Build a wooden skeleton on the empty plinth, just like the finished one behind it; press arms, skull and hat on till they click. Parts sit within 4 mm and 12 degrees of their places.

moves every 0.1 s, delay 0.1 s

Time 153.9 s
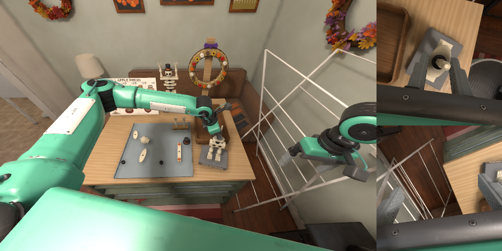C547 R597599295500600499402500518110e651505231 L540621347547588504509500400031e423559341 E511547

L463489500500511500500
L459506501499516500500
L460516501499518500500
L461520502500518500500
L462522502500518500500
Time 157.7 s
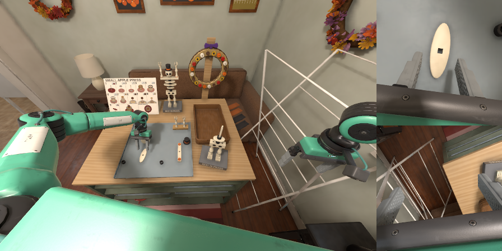C547 R597599295500600499402500518110e652505231 L429668353496588454400500509050e379577317 E511547

L497518485
L498518488
L499516493
L500513497
L500508499
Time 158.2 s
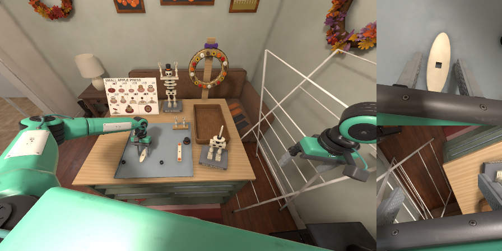C547 R597599295500600499402500518110e652505231 L428676347496588453400500509050e378580315 E511547

hold
hold
hold
L500500499500500500472
L500501500
hold
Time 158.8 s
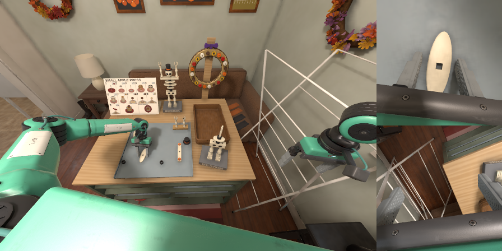C547 R597599295500600499402500518110e652505231 L428678347496588453400500509044e378581315 E511547

hold
L500501499
hold
L501494499e499492502
L502483499500499500500
L511473499500495500500
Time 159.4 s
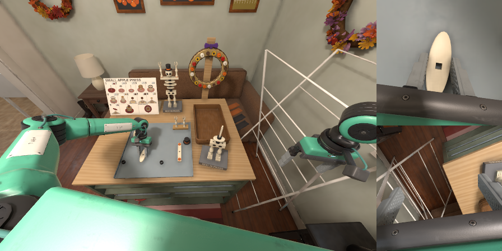C547 R597599295500600499402500518110e652505231 L428676347496588453400500509033e378580315 E511547

L527470496500490500500
L539469496500486500500
L543471496500484500500
L544471496500483499500
L543471495500484499500e507491508
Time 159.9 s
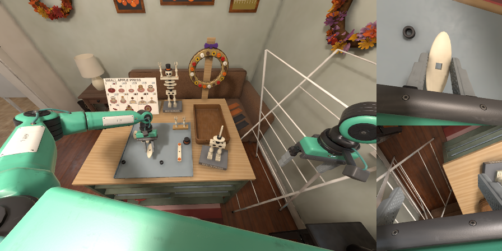C547 R597599295500600499402500518110e652505231 L445660346506589454401499486033e378575316 E511547

L543471496500484499500e509489510
L543472496499483500500
L544472496499483500500
L543471496500484499500
L543470497500483499500
